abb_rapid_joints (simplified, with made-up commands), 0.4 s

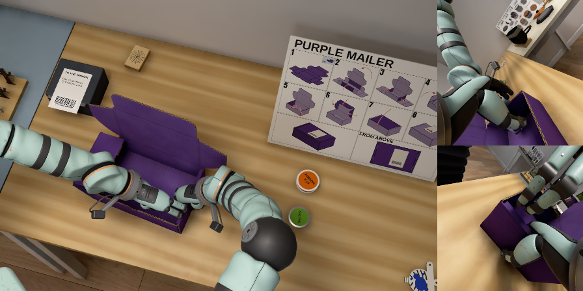R joints 107 39 -133 86 -8 29 77, 497 -96 14, 0 -8 -100, -1 100 -8, 4, tips 14 33 102, 17 50 103, 4 50 103. L joints 108 38 -113 102 -58 6 146, 448 -59 97, 10 -18 -98, -5 98 -18, 50, tips 13 -8 104, 18 -70 105, 4 -70 105. Torso joints 230. Base. Camera 132 -304 1346, 37 14 -92, 32 -95 -1
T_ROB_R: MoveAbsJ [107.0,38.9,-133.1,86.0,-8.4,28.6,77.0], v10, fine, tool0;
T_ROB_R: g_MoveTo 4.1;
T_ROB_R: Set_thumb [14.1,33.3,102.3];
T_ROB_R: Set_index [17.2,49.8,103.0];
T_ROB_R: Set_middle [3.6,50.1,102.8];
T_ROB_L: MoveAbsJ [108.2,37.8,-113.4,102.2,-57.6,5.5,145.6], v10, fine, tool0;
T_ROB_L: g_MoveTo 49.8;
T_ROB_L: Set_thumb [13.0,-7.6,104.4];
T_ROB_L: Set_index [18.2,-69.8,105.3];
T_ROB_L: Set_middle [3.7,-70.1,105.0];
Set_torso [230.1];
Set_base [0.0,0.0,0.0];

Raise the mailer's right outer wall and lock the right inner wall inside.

T_ROB_R: MoveAbsJ [105.9,38.2,-133.1,85.1,-8.6,28.4,76.8], v20, fine, tool0;
T_ROB_R: g_MoveTo 0.0;
T_ROB_R: Set_thumb [15.4,48.1,96.1];
T_ROB_R: Set_index [17.0,40.8,100.2];
T_ROB_R: Set_middle [3.7,48.4,102.4];
T_ROB_L: MoveAbsJ [107.5,37.9,-112.6,101.4,-57.8,6.5,144.8], v10, fine, tool0;
T_ROB_L: g_MoveTo 49.9;
T_ROB_L: Set_thumb [12.9,-8.0,104.8];
T_ROB_L: Set_index [18.2,-70.1,105.3];
T_ROB_L: Set_middle [3.4,-69.9,105.0];
